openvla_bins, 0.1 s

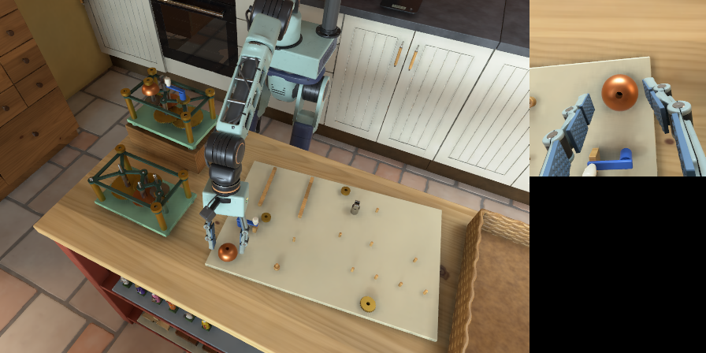R -95 168 919, -5 80 60, -99 -13 9, 65. Base. Camera 1703, 1 -63 -77

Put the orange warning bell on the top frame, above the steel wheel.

128 128 128 128 128 128 120 128 128 128
